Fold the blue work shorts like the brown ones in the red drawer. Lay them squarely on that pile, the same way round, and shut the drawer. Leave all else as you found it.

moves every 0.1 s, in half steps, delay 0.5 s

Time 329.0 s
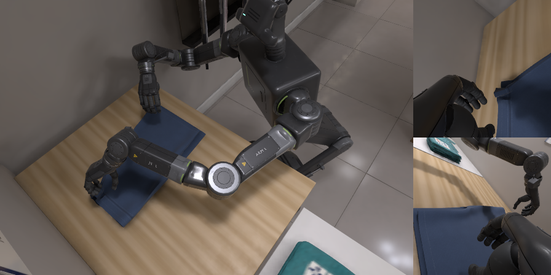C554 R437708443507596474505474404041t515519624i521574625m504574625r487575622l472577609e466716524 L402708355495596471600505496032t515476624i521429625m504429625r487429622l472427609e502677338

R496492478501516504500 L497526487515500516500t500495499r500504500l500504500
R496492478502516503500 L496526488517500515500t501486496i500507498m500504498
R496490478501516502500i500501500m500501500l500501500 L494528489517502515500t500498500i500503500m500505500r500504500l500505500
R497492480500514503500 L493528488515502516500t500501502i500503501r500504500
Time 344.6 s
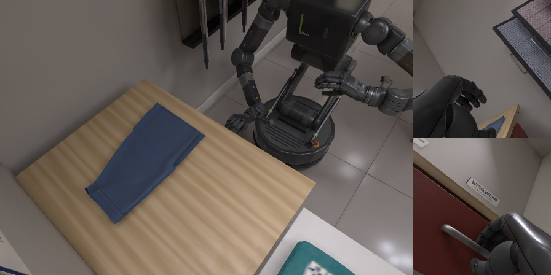C554 R514761441439535428478406474017t515531625i521564625m504561625r487562622l472566609e533742555 L592682434427557536552582475043t515482624i521424626m504424625r487424622l472421610e707692435

Rt500505500i500495500l500494500
Rt500500499i500495500m500500499r501501499l500499500
Ri500495500
Rt500509497i500498499m500496498l501498499
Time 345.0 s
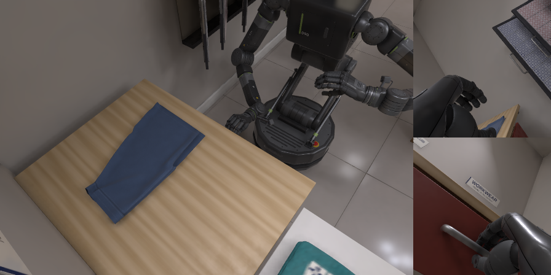C554 R514761441439534428478406474007t515536625i521560625m504556626r487558622l472560609e533742555 L592682434427557536552582475043t515482624i521424626m504424625r487424622l472421610e707692435

Rt501520494i499493497m501492498r500498499
Rt503529488i499487494m501489496r500497499
Rt503530486i499485493m501490495r500496499l500497499
hold
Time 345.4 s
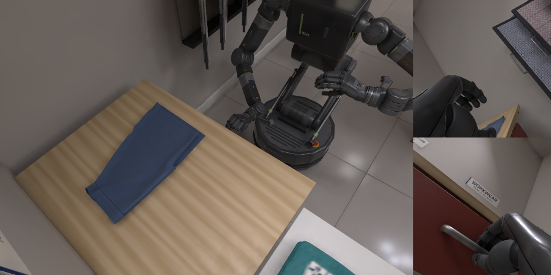C554 R514761441439534428478406473003t515537625i521556626m504554626r487558622l472556610e533742555 L592682434427557536552582475043t515482624i521424626m504424625r487424622l472421610e707692435

R501496504497500500500r501496498l500496499
Rt503528487r501496498
hold
hold
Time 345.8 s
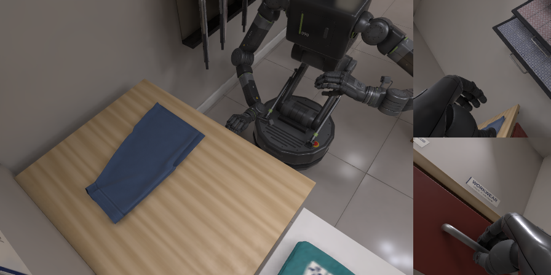C554 R513761441439535429478406473000t515541624i521554625m504552626r487558622l472557610e533742555 L592682434427557536552582475043t515482624i521424626m504424625r487424622l472421610e707692435

hold
hold
L499498506
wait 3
R503496508t503529486r500497499l501497499
R509496511
